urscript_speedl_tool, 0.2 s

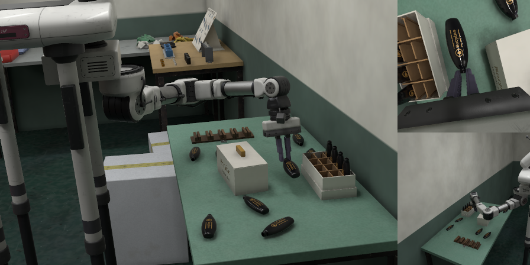R 234 625 1521, 7 97 -23, -99 4 -13, 12. Base. Camera 708, -2 33 95, 100 6 0

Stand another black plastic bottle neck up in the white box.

speedl(in_tool([0.117, -0.072, -0.121, 0.53, -0.58, 1.42]), a=5)
rq_move(255)
set_base([0.000, 0.000, 0.00])
